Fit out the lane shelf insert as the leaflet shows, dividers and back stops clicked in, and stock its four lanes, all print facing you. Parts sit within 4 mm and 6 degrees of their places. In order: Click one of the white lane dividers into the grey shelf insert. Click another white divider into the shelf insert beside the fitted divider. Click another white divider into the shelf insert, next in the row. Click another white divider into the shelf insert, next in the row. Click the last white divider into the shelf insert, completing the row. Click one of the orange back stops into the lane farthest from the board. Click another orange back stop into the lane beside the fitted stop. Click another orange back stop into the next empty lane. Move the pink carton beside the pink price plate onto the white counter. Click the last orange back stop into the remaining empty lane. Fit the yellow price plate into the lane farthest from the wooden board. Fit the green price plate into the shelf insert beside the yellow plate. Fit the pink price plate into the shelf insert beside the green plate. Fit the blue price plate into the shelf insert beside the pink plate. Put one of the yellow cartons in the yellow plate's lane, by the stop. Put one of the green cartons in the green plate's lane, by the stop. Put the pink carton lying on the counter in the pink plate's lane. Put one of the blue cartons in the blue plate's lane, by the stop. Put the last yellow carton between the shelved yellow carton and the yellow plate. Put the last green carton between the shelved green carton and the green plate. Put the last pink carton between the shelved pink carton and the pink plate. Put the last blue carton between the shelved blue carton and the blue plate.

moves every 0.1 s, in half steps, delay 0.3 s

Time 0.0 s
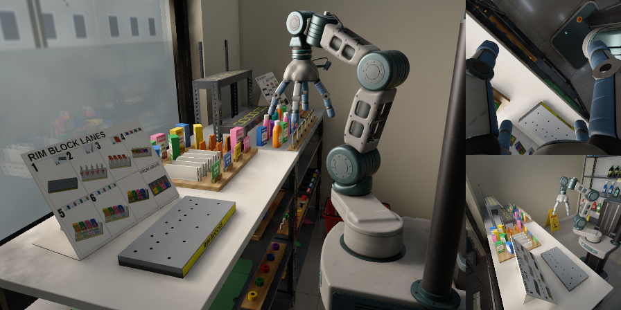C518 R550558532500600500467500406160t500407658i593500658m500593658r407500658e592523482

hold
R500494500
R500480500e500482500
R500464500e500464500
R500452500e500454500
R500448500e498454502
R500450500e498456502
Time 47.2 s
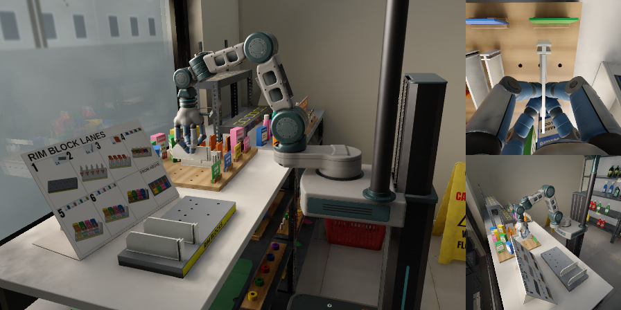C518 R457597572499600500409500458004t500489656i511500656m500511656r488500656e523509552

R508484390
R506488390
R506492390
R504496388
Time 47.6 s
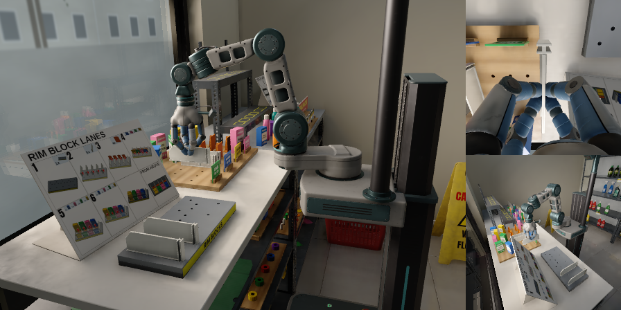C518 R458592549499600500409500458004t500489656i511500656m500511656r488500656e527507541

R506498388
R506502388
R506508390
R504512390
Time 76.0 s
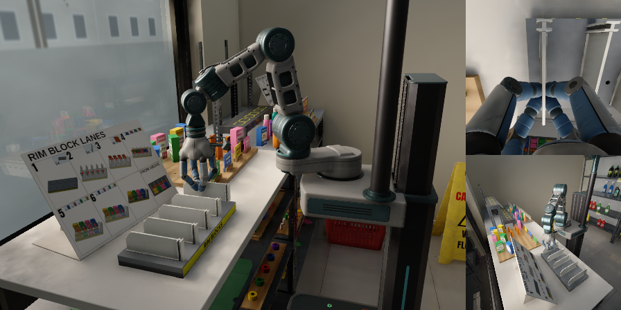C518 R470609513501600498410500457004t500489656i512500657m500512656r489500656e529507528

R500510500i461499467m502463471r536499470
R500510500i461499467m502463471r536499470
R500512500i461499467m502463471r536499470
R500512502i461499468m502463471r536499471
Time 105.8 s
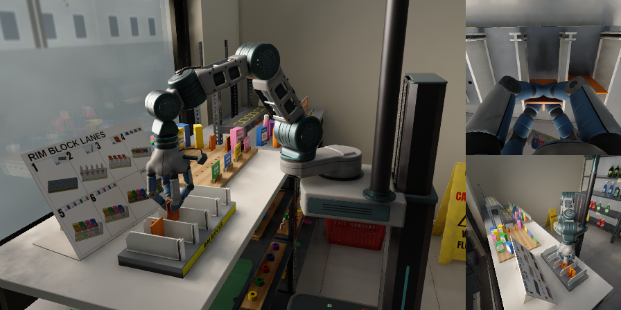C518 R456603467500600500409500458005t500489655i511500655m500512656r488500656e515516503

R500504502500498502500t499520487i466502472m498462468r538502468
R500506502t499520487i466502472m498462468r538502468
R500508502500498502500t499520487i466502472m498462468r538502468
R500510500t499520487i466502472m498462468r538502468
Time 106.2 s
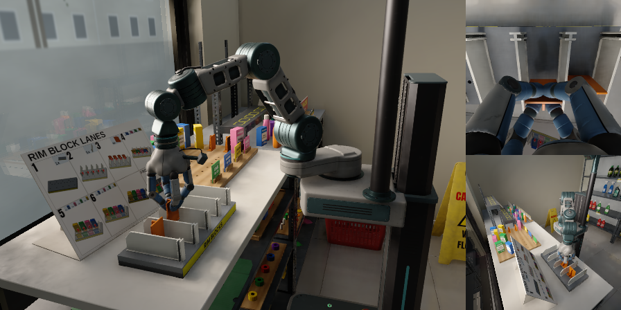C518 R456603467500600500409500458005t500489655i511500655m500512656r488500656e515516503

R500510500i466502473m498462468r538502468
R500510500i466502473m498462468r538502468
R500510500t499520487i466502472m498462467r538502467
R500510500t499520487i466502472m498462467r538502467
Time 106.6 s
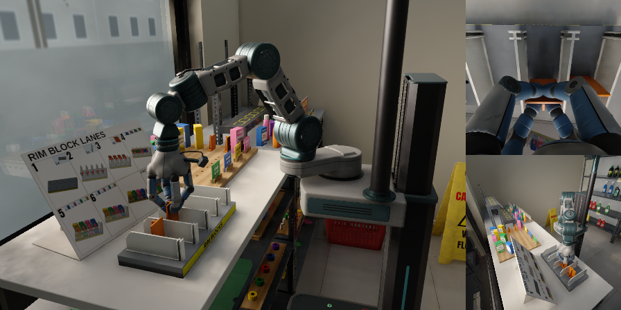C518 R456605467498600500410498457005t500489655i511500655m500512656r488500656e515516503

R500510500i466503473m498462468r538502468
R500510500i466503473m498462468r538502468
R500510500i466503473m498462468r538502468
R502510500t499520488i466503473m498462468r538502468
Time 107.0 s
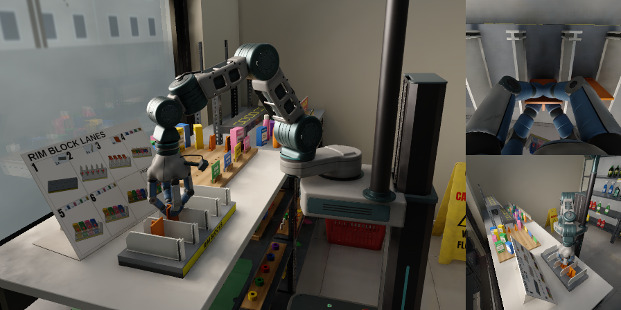C518 R456607467498600500410498457004t500489655i511500655m500512656r488500656e515517503

R502512500t499520488i466503473m498462468r538502468
Rt499520488i466503473m498462468r538502468
R500510500t499519488i466503473m498462468r538503468
Rt499519488i466503473m498462468r538503468
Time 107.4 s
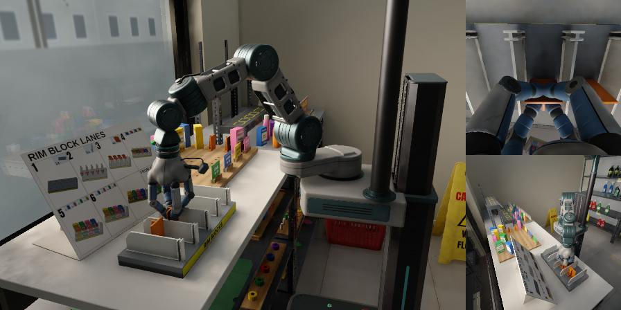C518 R456609467498600500410498457004t500489655i511500655m500512656r488500656e514517502

Rt499519488i466503473m498462468r538503468
Rt499519488i466503473m498462467r538503467
Rt499519488i466503473m498462467r538503467
R500502500t499519488i466503473m498462467r538503467
R502496500t499519488i466503473m498462467r538503467
Rt499519488i466503473m498462467r538503467
Rt499519488i466503473m498461467r538503467
Rt499519488i466503473m498461467r538503467
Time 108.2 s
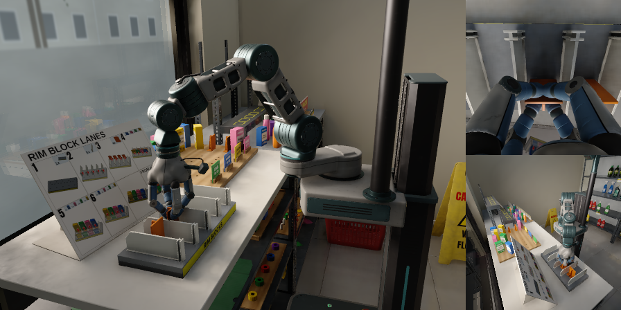C518 R456609467498600500410498457004t500489655i511500655m500512656r488500656e514517502

Rt499519488i466503473m498461467r539503467
Rt499519488i466503473m498461467r539503467
Rt499519488i466503473m498461467r539503467
Rt499519488i466503473m498461467r539503467
Rt500510495i481502489m499478486r522502486
Rt500501500i499500500m500500499r500500499
Rt500498500i502500500m500502500r498500500
Rt500496500i504500500m500503500r496500500
R500498500t500493500i508500500m500506500r494500500
Rt500491501i510500501m500507500r493500500
Ri507500501m500507500r494500500
Rt500497501m500503501r497500501
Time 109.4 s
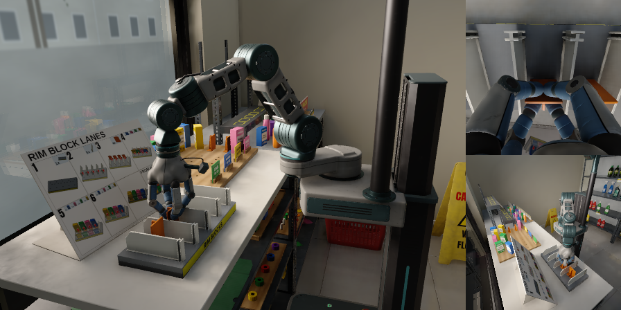C518 R456608467498600500410498457009t500487656i513500656m500515657r485500657e514517503

hold
hold
R500492500
R500476500
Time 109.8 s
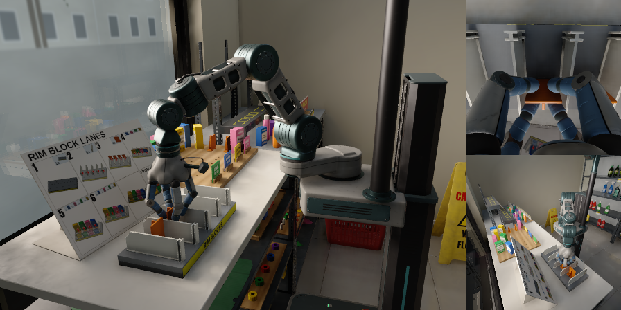C518 R456608467498600500410498457026t500478657i522500657m500523657r477500657e514517503

R500458504
R501444508
R502438526
R505442553
R507452579
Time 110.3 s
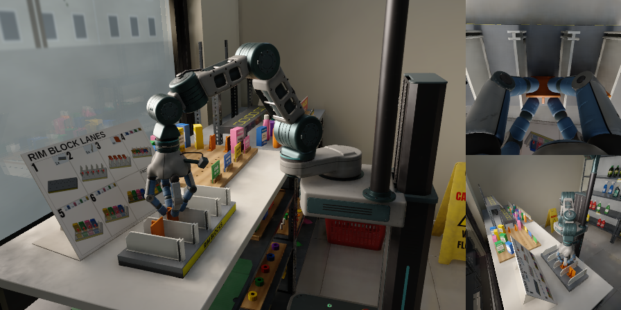C518 R456604467498600500410498457026t500478657i522500657m500523658r477500658e516516503

R507462597
R508472605
R510482607
R510486609
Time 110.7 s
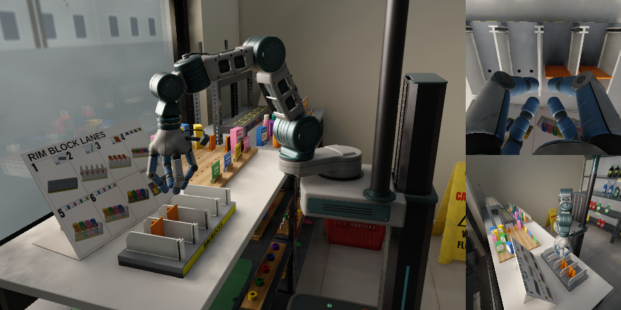C518 R457592477498600500410498457026t500478657i522500657m500523658r477500658e521511511

R510488609e526490545
R508490609
R510492607
R510492609502502498500
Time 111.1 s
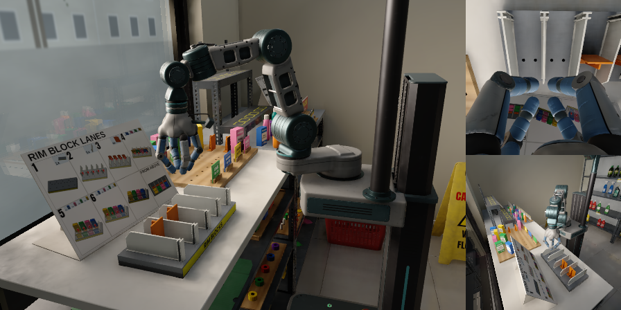C518 R459587500498600499410498457026t500478657i522500657m500523658r477500658e527507524

R510494611
R508494609
R508494609
R510494609
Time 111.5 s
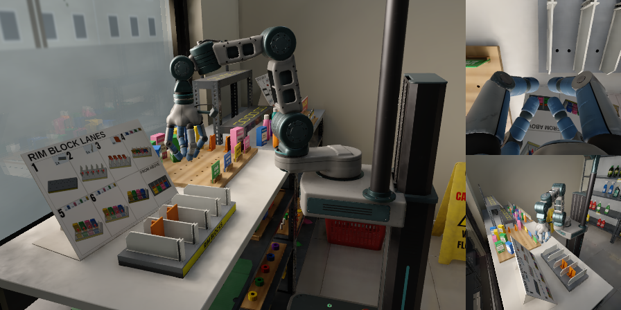C518 R461585523498600500410498457026t500478657i522500657m500523658r477500658e532506533

R510496609
R508498609
R508498609500500498500
R510498609
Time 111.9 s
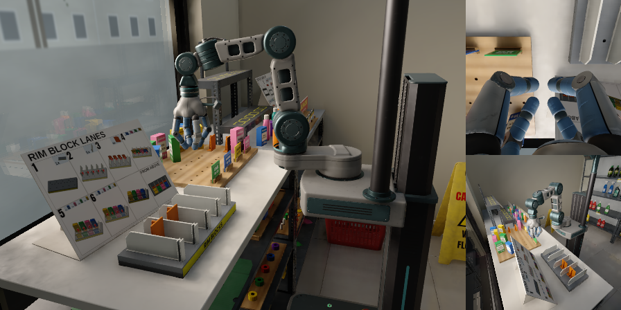C518 R463584547498600500410499457026t500478657i522500657m500523658r477500658e534506543

R510498609
R510500609
R508502607
R508504607
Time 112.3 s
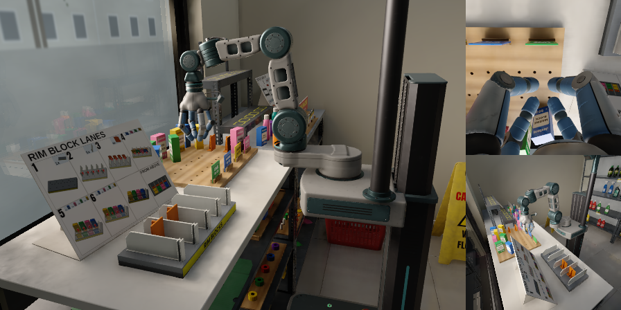C518 R464583570499600500410499457026t500478657i522500657m500523658r477500658e533506552

R510504609
R510504609
R510506609
R508508609502502500500
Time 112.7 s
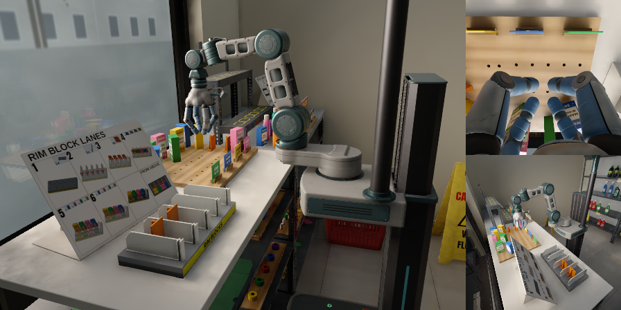C518 R466584593500600500410500457026t500478657i522500657m500523658r477500658e531507563

R508508609
R508510609
R510514607
R510520607
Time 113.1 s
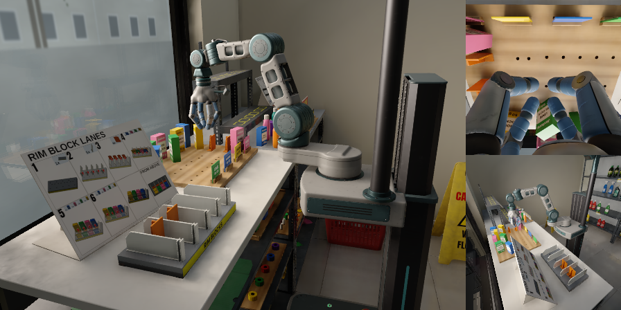C518 R468585614500600500410500457026t500478657i522500657m500523658r477500658e527511576

R508526605
R507536593
R505546573
R502548546
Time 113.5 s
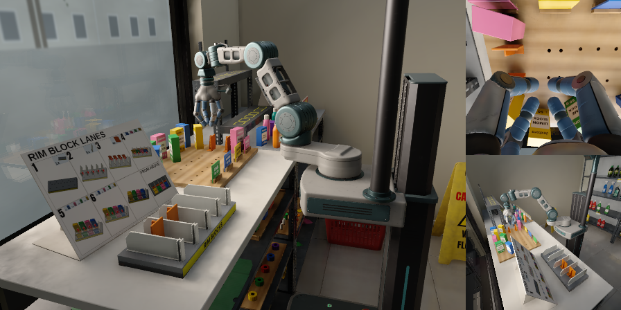C518 R470588640500600500409500458026t500478657i522500657m500523658r477500658e523518591

R500544522
R499530506
R500512500500500500500
hold
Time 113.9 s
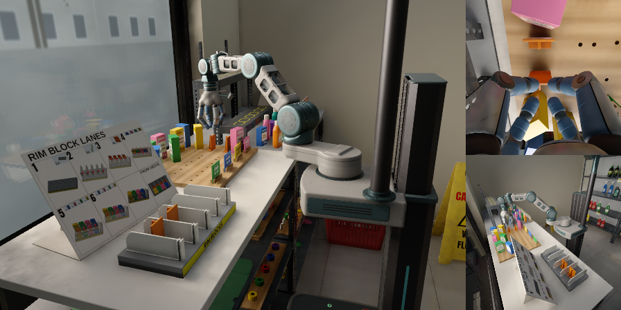C518 R471597656500600500409500458026t500478657i522500657m500523658r477500658e520527603

hold
R500510500
R498522500
R498534500
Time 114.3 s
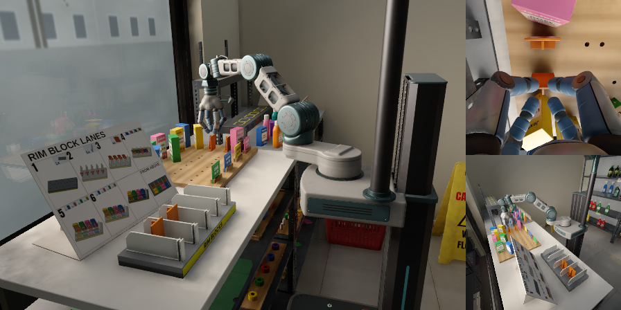C518 R471601657500600500409500458026t500478657i522500657m500523658r477500658e520529604

R498538500
R500534500500498500500
R500528500
hold
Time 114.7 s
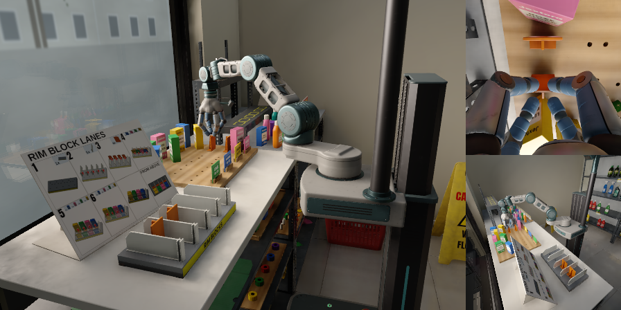C518 R471605657500600500409500458026t500478657i522500657m500523658r477500658e519529604

R500504500
hold
hold
Rt500504500i496500500m500495500r505500500
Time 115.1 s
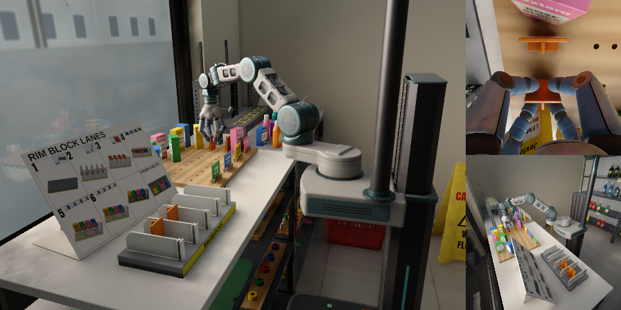C518 R471611657500600500410500457026t500478657i522500657m500523658r477500658e519531605

hold
Rt500504500i496500500m500495500r505500500
Rt500504500i496500500m500495500r505500500
Rt500504500i496500500m500495500r505500500
Rt500504500i496500500m500495500r505500500
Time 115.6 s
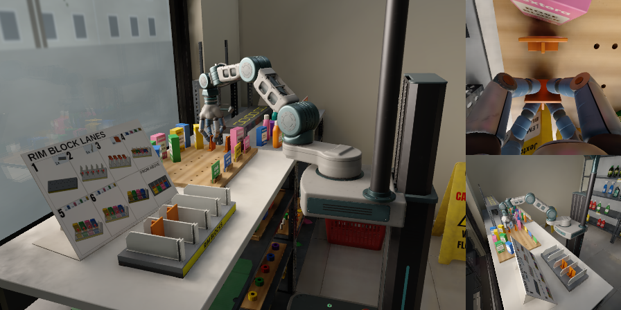C518 R471611657500600500410500457019t500481657i519500657m500519658r481500658e519531605

Rt500504500i496500500m500499499r501500499
Rt500501500i499500500m500498499r502500499
Rt500510494i484500491m500482490r518500490
Rt500520487i470500479m500467478r533500478
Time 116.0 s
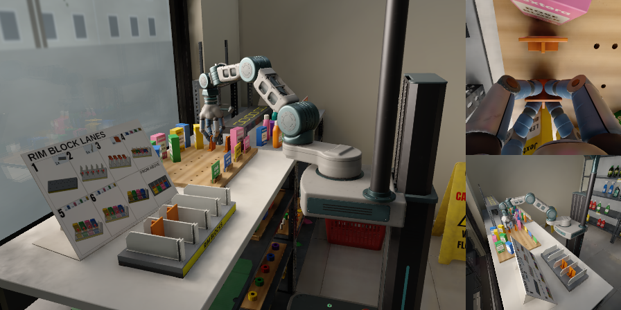C518 R471610657500600500410500457011t500485658i516500657m500515658r485500658e519530605

Rt500526481i462500469m500459467r541500467
Rt500524483i464500471
Ri465500472
hold
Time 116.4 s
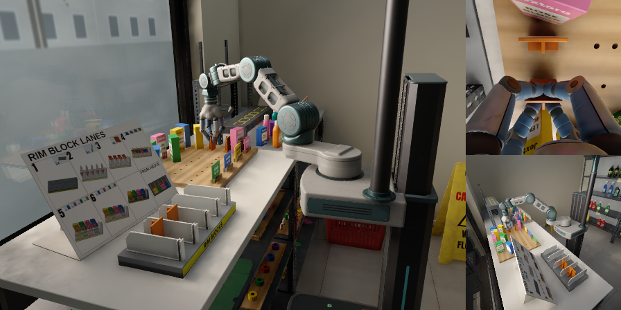C518 R471611657500600500410500457006t500488656i512500656m500513657r487500657e519531605

hold
R502482500
R502464496
R500450482502500500500
R496444461
R494446431
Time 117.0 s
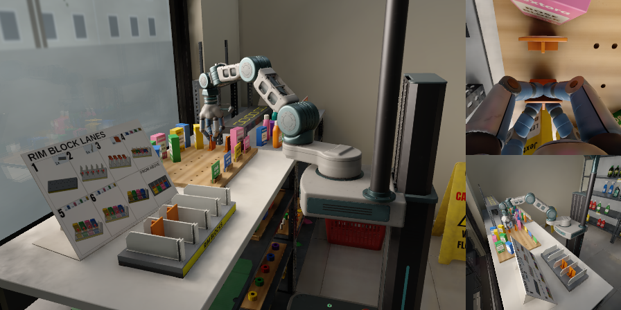C518 R471609657500600500410500457005t500489655i511500655m500512657r488500657e519530605

R495452407500500500500
R494460393500500502500
R492466389500500502500
R495474387
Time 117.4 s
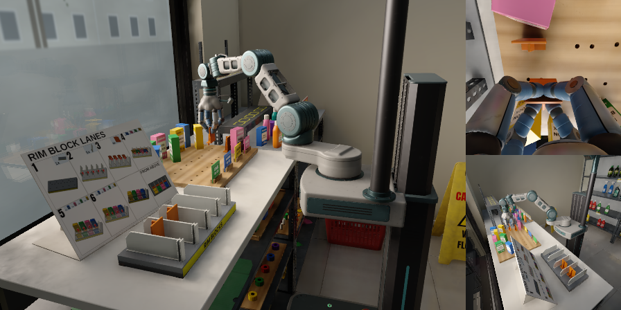C518 R471598649499600501410500457005t500489655i511500655m500512657r488500657e521523598

R493478387500500500500
R493480387
R495482387500500502500t500522485i466501473m499460467r539501467
R495484385i466501473m499460467r539501467e523482428
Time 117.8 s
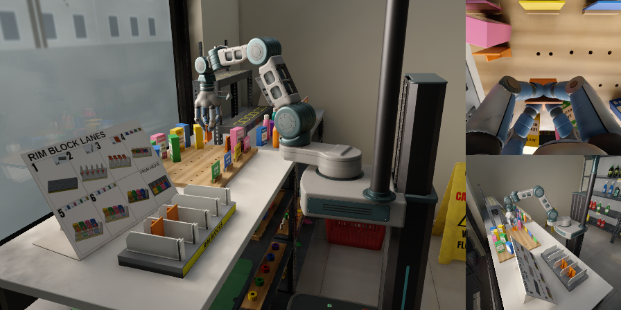C518 R469591626498600502410499457005t500489655i511500655m500512657r488500657e526512581

R493482385i466501473m499460467r539501467
R493482385498500502500i466501473m499460467r539501468
R494484389i466501472m499461467r539501467
R494484389i466501473m498461468r539501468
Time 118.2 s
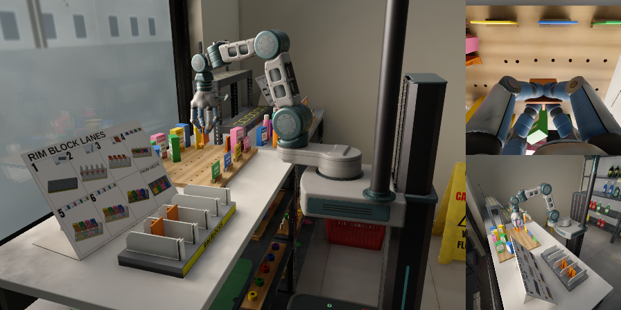C518 R468587602496600503410497457004t500489655i511500655m500512657r488500657e532507565

R493484385498500502500i466501473m498461468r539501468
R493486385i466501473m498461468r539501468
R497486387498500502500t499522485i466501473m498461468r539501468
R497488387t499522485i466501473m498461467r539501468
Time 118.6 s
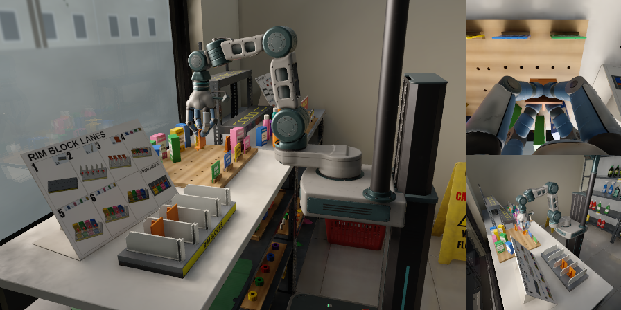C518 R467584578495600502410496457004t500489655i511500655m500512657r488500657e537505553

R495490387498500502500t499522485i466502473m498461467r539501468
R495490385t499522485i466502473m498461467r539502467
R495490387t499522485i466502473m498461467r539502467
R495490387496500500500t499522485i466502473m498461467r539502467
